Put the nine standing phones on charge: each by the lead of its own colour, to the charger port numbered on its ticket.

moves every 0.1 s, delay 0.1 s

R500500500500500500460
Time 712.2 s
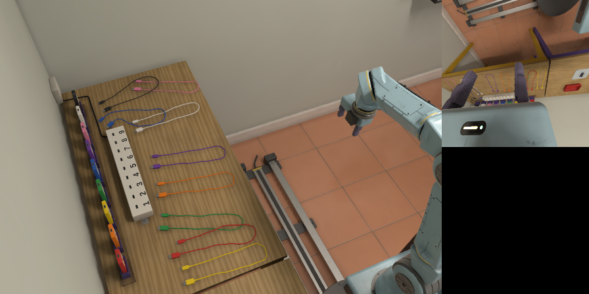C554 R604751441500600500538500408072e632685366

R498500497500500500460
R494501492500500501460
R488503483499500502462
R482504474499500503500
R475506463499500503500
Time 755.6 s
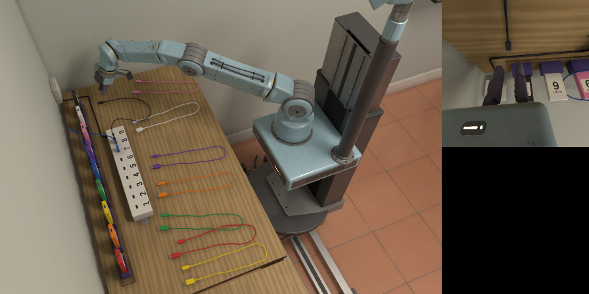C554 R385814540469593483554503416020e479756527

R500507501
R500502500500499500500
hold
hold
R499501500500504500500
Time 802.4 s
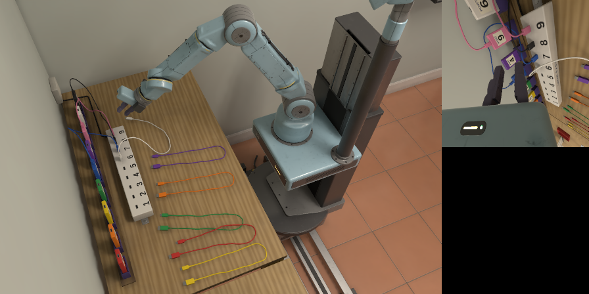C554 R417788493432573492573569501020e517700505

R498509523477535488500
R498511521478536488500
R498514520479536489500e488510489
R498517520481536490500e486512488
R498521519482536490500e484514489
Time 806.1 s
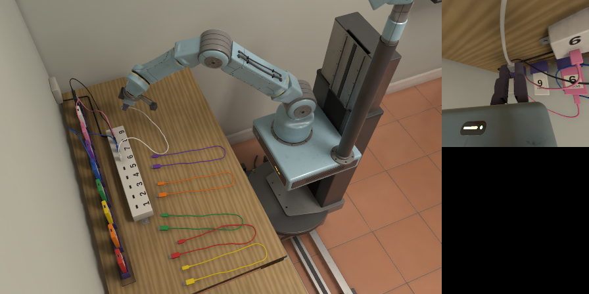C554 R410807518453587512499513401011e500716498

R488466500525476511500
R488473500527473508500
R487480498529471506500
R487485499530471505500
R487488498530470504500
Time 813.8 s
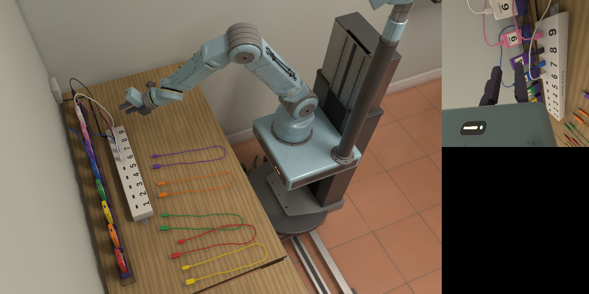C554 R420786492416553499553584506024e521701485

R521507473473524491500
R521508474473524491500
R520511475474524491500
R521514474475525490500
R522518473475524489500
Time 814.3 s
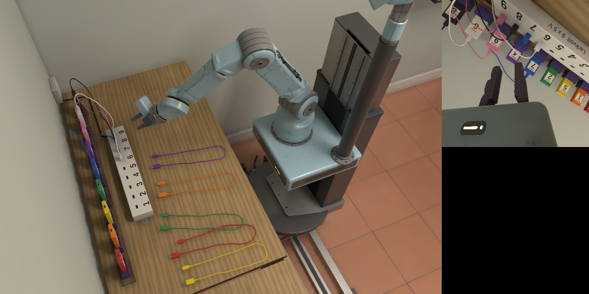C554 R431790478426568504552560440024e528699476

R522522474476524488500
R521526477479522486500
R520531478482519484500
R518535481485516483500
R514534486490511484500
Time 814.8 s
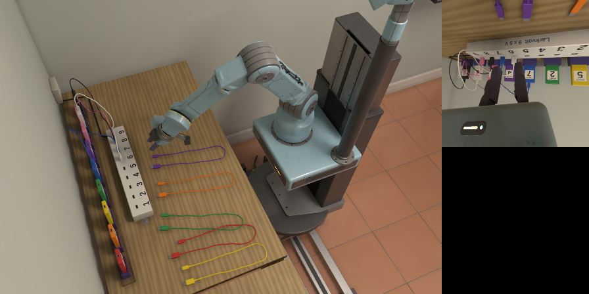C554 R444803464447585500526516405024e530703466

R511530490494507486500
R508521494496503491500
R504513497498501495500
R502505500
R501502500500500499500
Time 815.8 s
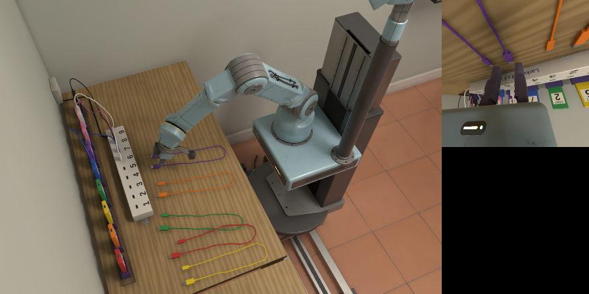C554 R449818459466594495515500401024e522710462

R493515502
R493514501500499500500
R495512500
R497509499
R498505500500500500476
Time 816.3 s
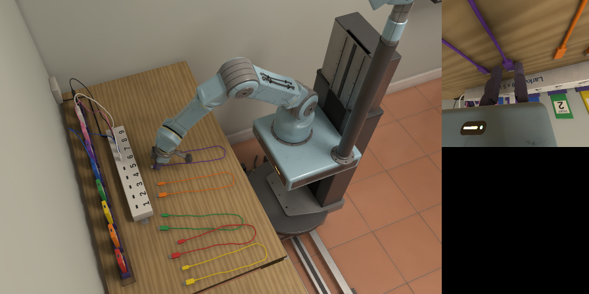C554 R446825459466594494517500401024e516715463

R499502501
R499502502
hold
hold
R500496500500499500500
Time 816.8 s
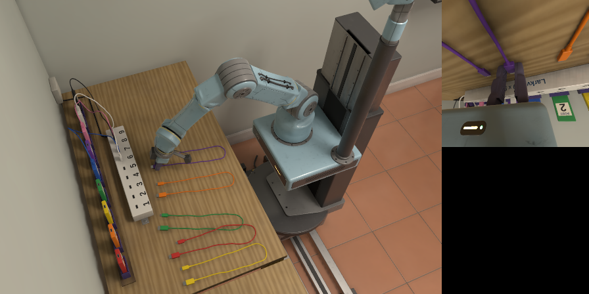C554 R445826460466594494517500401015e514715464

R500489500500498501500
R500478500502494502500
R499469499504489504500
R497465498507480507500
R495465498510473510500
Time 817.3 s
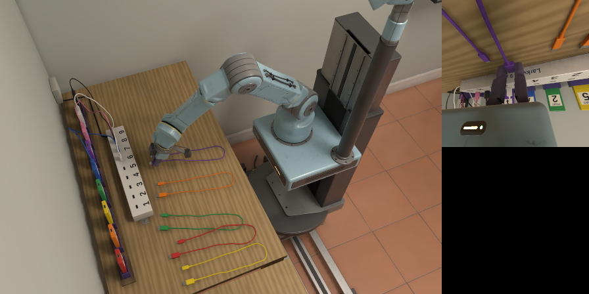C554 R445817460464593494527504404015e519710465

R494470498512468512500
R494476497514466513500
R494481497517465514500
R494486496518465515500
R494490496520465516500
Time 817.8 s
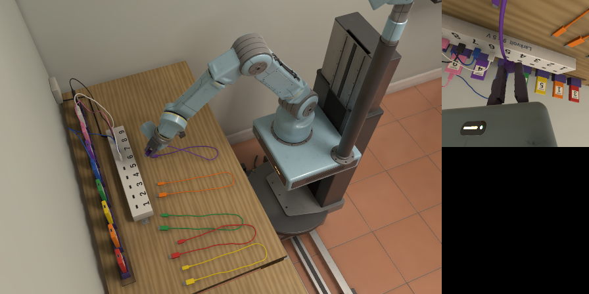C554 R442802458449585490572536440015e525702475

R494492496521466517500
R496494495522467517500
R495495496523467517500
R495497495525469518500
R495498495526471519500e501504486
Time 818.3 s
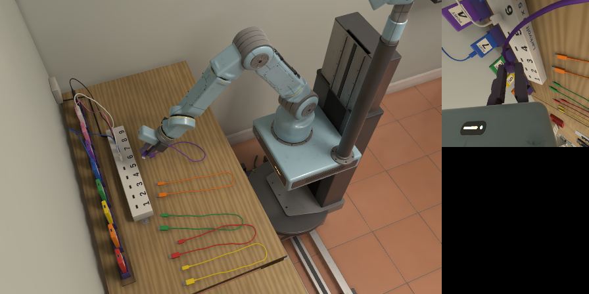C554 R439798456433572483571569514015e526700478

R496499495527471519500e501506483
R494499497527473519500e501509478
R494500494529475519500e501512473
R493501494530476520500
R491503494530477521500
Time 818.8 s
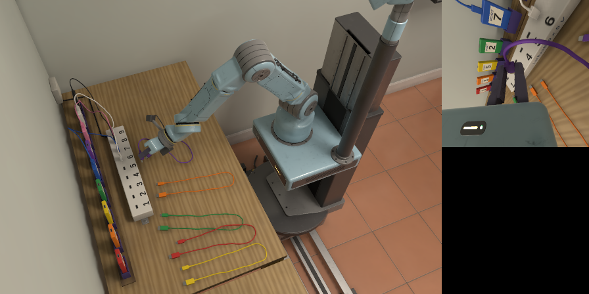C554 R436797453420556477520561577015e527704467

R488505493530479521500
R482511490527483519500
R476517489524486517500
R475521489516491512500
R479521491509495507500
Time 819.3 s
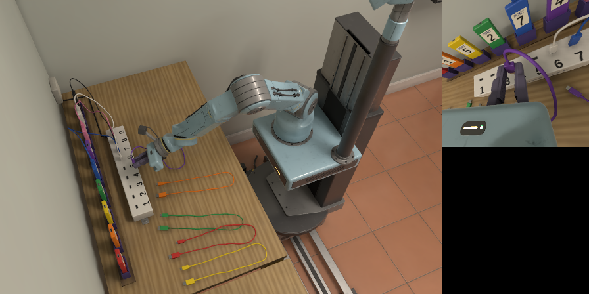C554 R428802448413539471473511596015e523720448

R486517495505498503500
R493512498502499501500
R497506499
hold
hold
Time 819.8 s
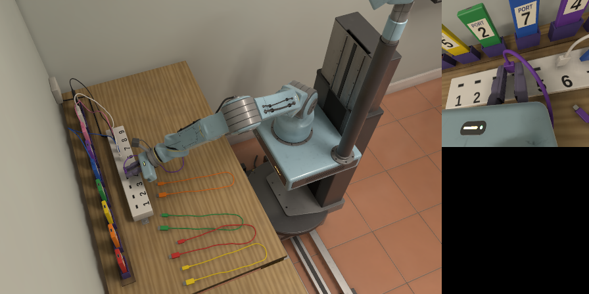C554 R421810445412536470468499595015e518731442

hold
hold
R500499500500499500500
R500499500500497500500
R499499501499496501500
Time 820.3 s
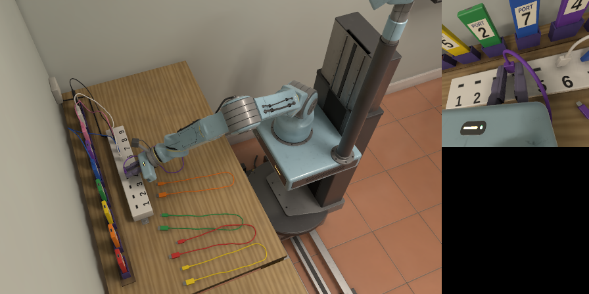C554 R421809445412536469467500594015e518731443

R499500500499496501500
R500503500
R500505500
R500505500
R500505500
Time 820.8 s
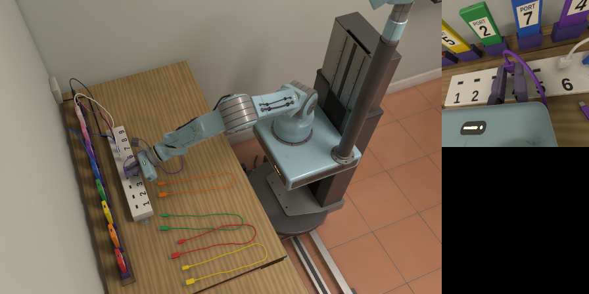C554 R420810445413535465463500593015e515731444

R500505500
R500505500
R500506500e497502502
R500508500
R500510499
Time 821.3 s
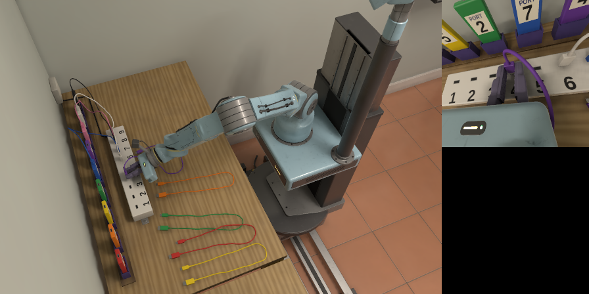C554 R421813445413534465463500593015e514733444

R500513499
R500514499
R500514499
R500515499
hold
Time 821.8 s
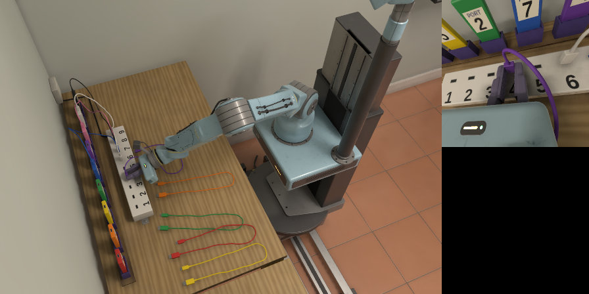C554 R421814445412532464462500593015e513735444

hold
R500517499
R499518499
hold
R500518499
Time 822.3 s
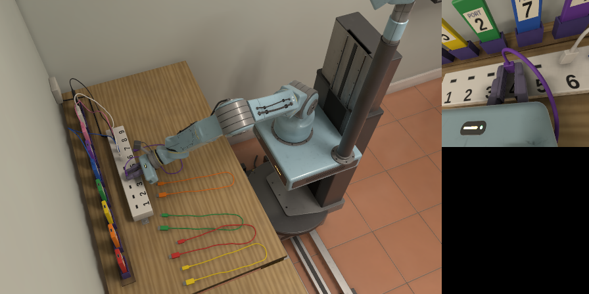C554 R421814445412531464462500593015e513736443

hold
hold
R500511500
R500505500
R500501500
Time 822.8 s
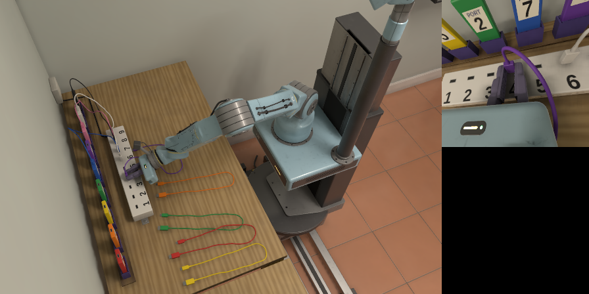C554 R420814445412532464462500593015e513735444

R500499500
hold
R501498500
hold
hold
R501499500500500500510
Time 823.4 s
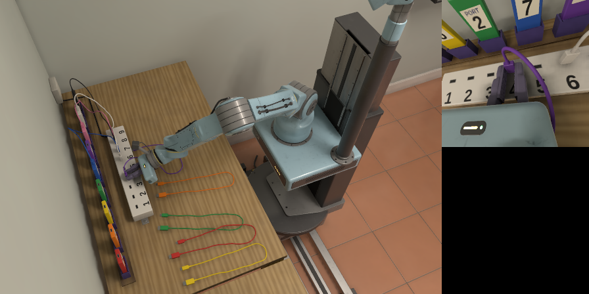C554 R420814445413535465463500593015e514734444

hold
R500500501
R500500502
R503499503
R507498504
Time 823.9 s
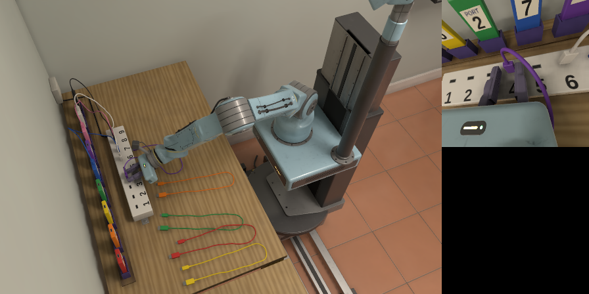C554 R420814446413535465463500593025e514734444

R510496504
R512495505
R513495506
R511496505
R506498503
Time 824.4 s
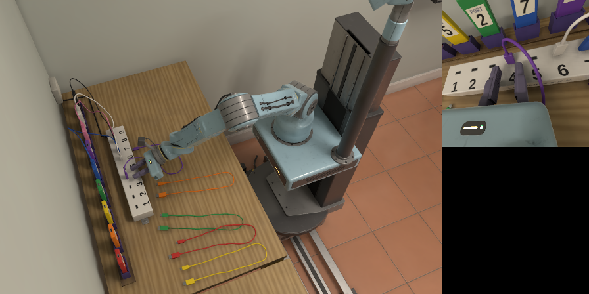C554 R426812448413535465463500593025e516730445

hold
hold
R500495500499501499495
R500489501496503497500
R500480503492508494500
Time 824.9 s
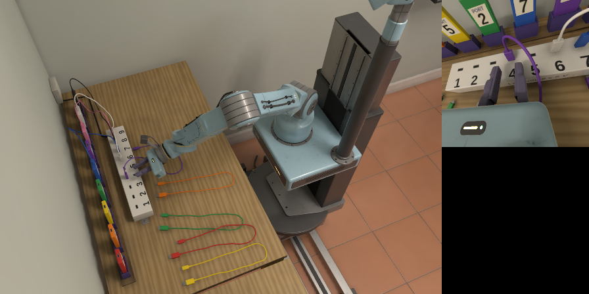C554 R428811449413535465463501593025e517728445

R499474505488512491500
R500468507482516488500
R499467509477520485500
R499471511473523483500
R500476513471525482500
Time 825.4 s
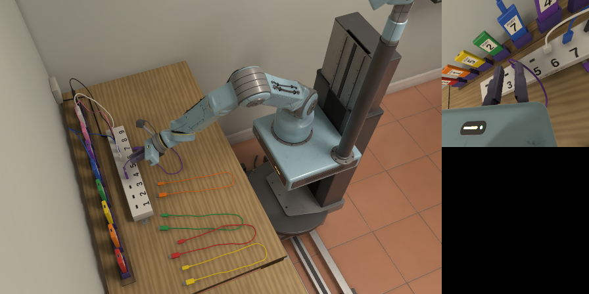C554 R427796452413544476491532594020e525712456

R500483514470526483500
R500488515469528483500
R500492516470529483500
R500495516470530484500
R500499515470531485500
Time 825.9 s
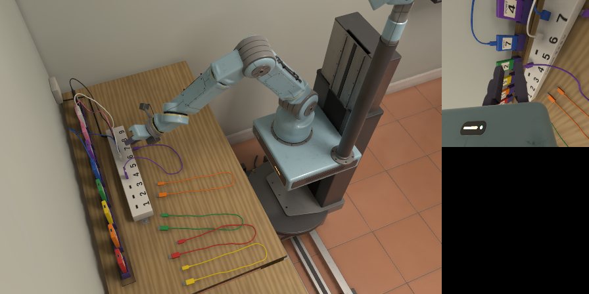C554 R427787461423563490553572544020e527700475

R500503516471532485500
R500505516473533486500
R500507516473534486500
R500511515474535486500e492507494
R500515517476534486500e489509491
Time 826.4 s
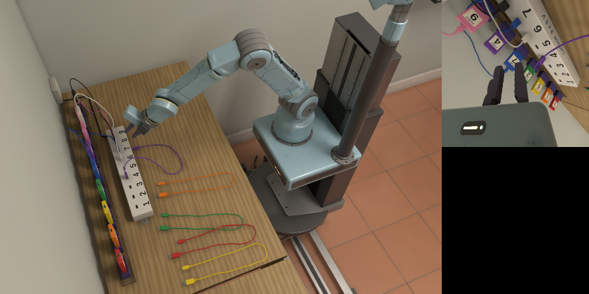C554 R427789470439579496574556463020e524702477

R500520514477533486500e485512492
R500525515479532486500e481515495
R500533514482529486500e477518498
R500538512485524487500
R500538509489516489500
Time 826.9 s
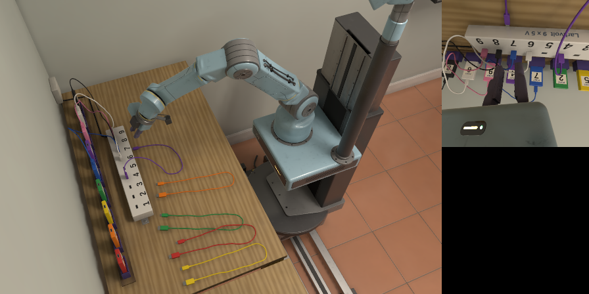C554 R427803478458591493543513411020e513710475

R501534506493509492500
R501524503497504495500
R501515501499501497500
R500507501499500499500
hold
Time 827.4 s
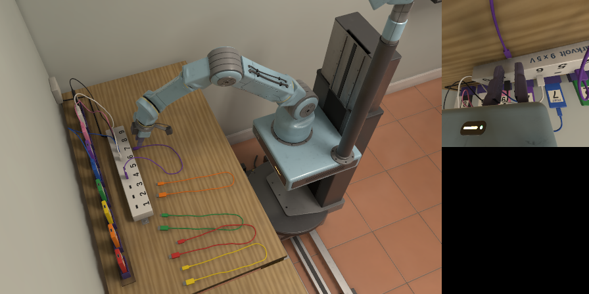C554 R428817480468594489532500405020e506716477

hold
hold
R499503500
R498507501
R495512501
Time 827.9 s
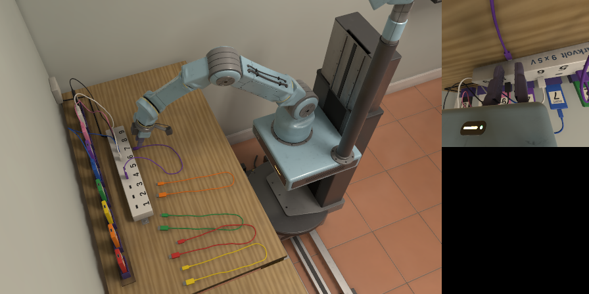C554 R427818480468594489532500405020e505716477

R494515501
R494516500
R495512500500499500500
R497508500
R498505500500500500480
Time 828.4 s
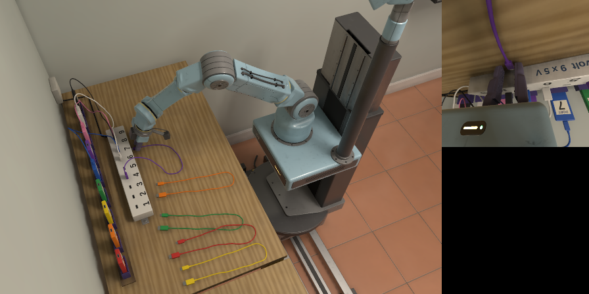C554 R425825481468594489533500406020e500721478

R499502501
R499501502
R499501502
hold
hold
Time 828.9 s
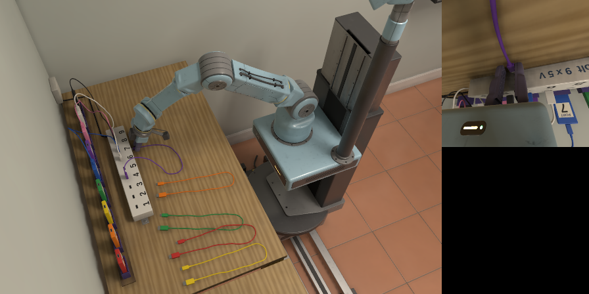C554 R424826482468594489533500405014e499722479

hold
hold
hold
R500495499
R500487499500499501500
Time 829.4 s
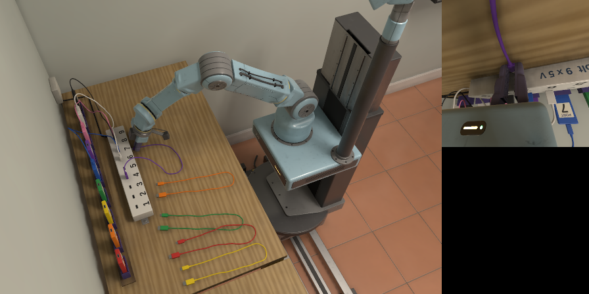C554 R424826482468594489533500405011e499722479

R499474500501497504500
R497464500502495508500
R494455499505492514500
R492451499507489518500
R492451499511486521500
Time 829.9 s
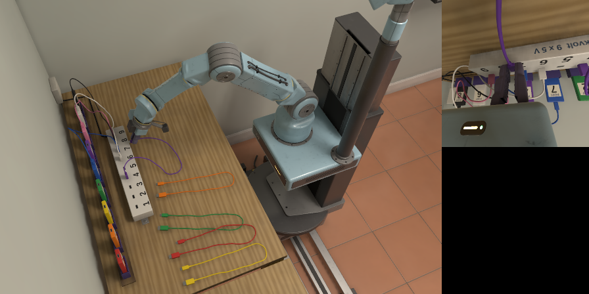C554 R423811481458590490540508409011e507713481

R490456499516483522500
R489465497521479520500
R488472497525476519500
R487479496528474517500
R488484496530473516500
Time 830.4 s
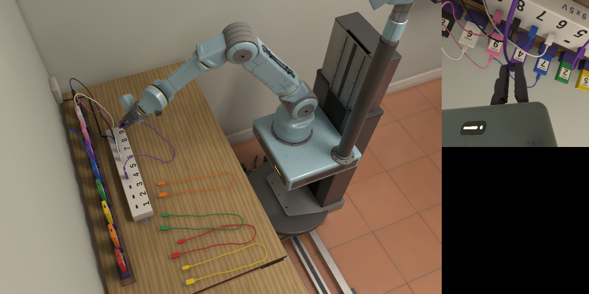C554 R417789480430571495558553438011e517702489

R488489495532472514500
R488492496532473513500e494503506
R488495495533474513500e493505504
R489497495533475513500
R489498494534475513500
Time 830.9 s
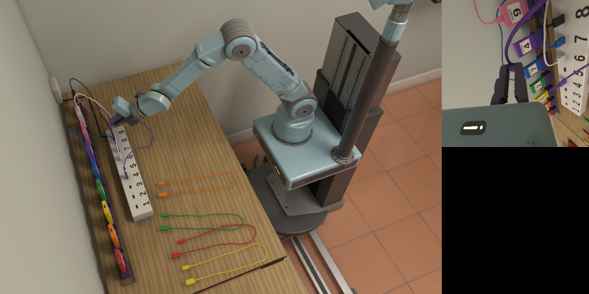C554 R410783477416554492552584514011e515703491

R488499495535476514500
R487500494535477514500
R486500494535478514500
R485500493534479515500
R483501492535479516500e486514489
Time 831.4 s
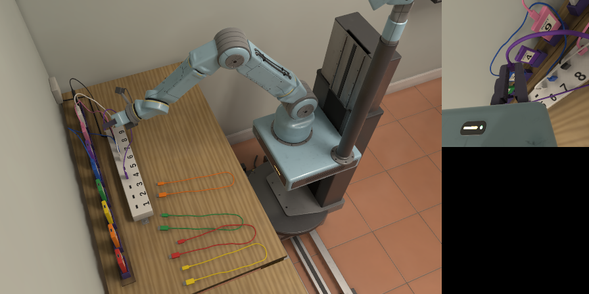C554 R404783474410539482510559580011e511708486

R479503490532480514500
R475505489528481511500
R475510488520484507500
R477513490512489503500
R484512494507494501500
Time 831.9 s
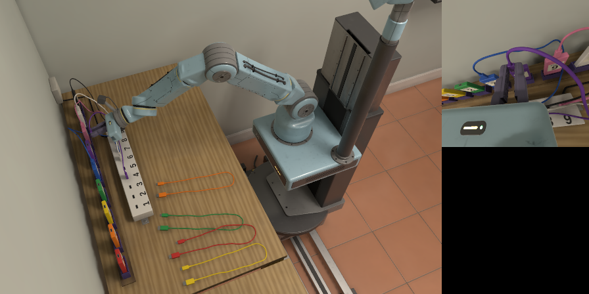C554 R392785468411531468468506594011e501718482

R492510496503497500500
R497505498
hold
hold
hold
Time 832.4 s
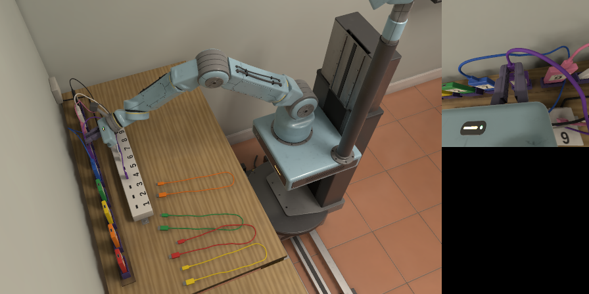C554 R387790466413533464462499592011e497723483

hold
R501503500
R501506500
R500507500
R500505500
R500504500
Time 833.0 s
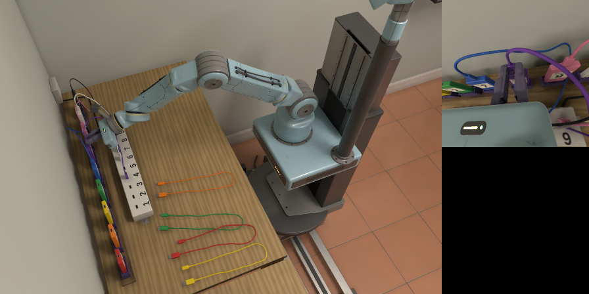C554 R387792466413533464462500592011e496724482

R500505500
R500506500
R500508500
R500511500500500499500
R500514500
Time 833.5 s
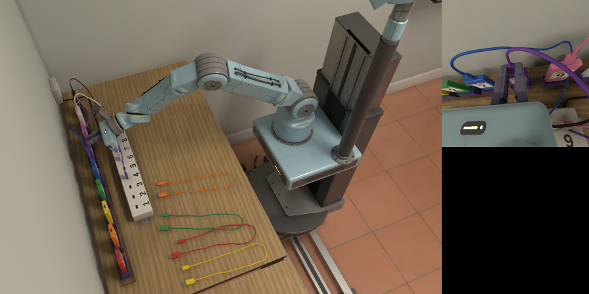C554 R387793466412532464462500592011e495726482

R500514499
R500514500
hold
hold
R500509499
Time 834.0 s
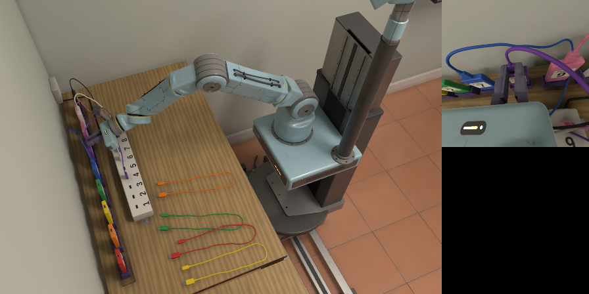C554 R387795466412530464462500592011e495727481

R500505499
R500503499
R500501500500500498510
R500501500500500499500
hold
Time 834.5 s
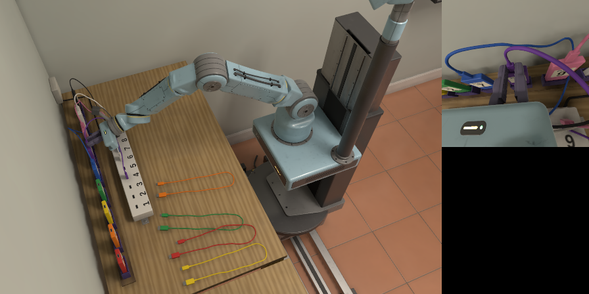C554 R387795466413533464462500593017e495726482

hold
hold
R499500501
R499500502
R503499503
R507497504
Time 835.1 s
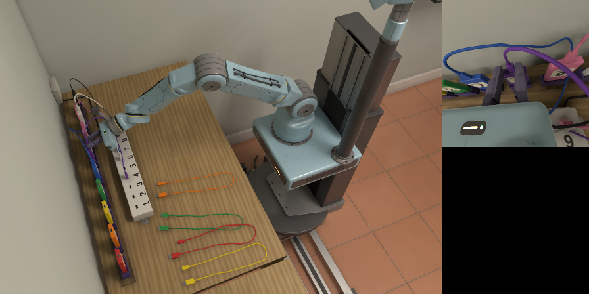C554 R387795466413533464462500593021e495726482

R511495505
R513495505
R513495505
R511497505
R506498503
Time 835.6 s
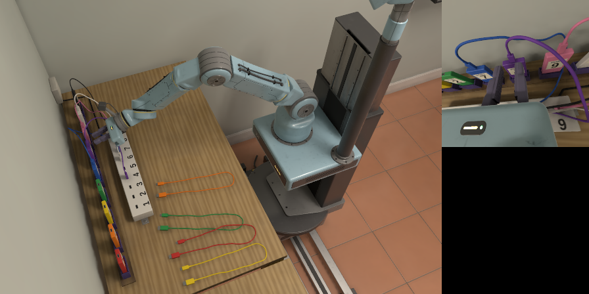C554 R393792469413533464462500593021e498721483

hold
hold
R500501500
R501500500500500500503
R505499501498501499500
R510497502496502497500e507491507
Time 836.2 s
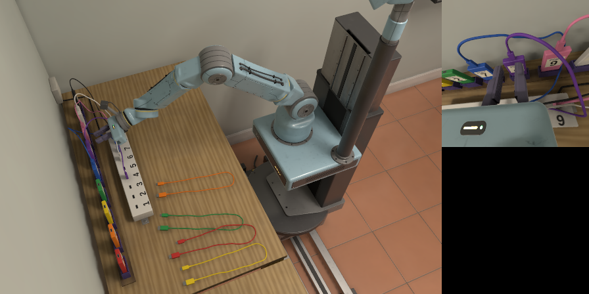C554 R395792470413533464462501593024e500719483

R519494503492505493500
R527491503487508489500
R534490499481512485500
R537492496476515481500
R536494491473518480500
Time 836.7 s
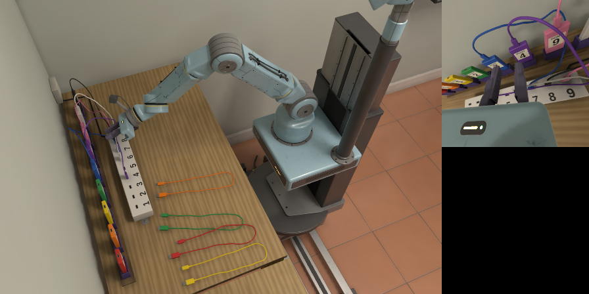C554 R406788471414540468476525594024e508710487

R532496488473520480500
R530498483473522479500
R528499482474524480500
R526501479474525480500
R524502478474526481500
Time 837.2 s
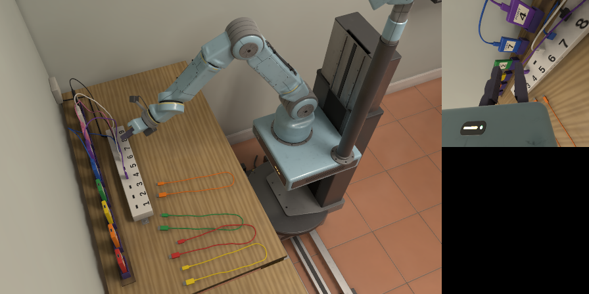C554 R424786464422557476529568567024e521700489

R521503478475528482500
R520503476476528482500
R519504476478528483500
R518506478479528484500
R518508477481529485500
